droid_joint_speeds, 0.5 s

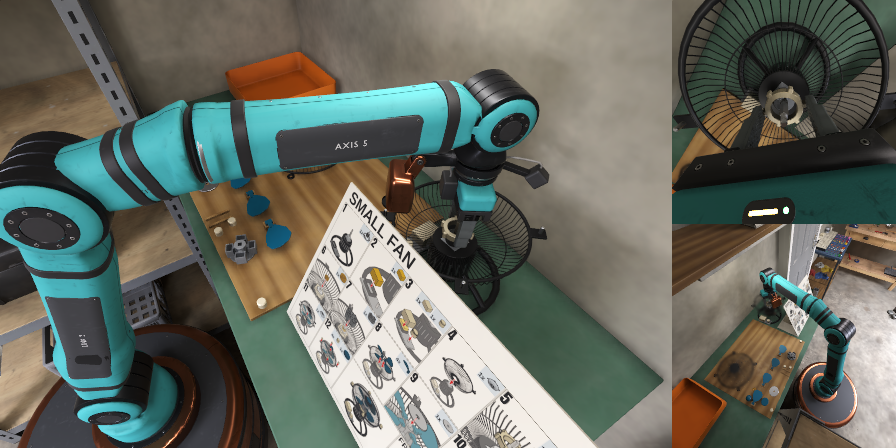R joints 20 15 77 0 87 -164, 767 -259 149, 0 0 -100, -59 -81 0, 58. Base. Camera 385 -523 637, 31 59 -74, 86 -51 -5

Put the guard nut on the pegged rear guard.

[0.00, 0.00, 0.02, 0.00, -0.02, 0.00, 0.56, 0.000, 0.000, 0.000]
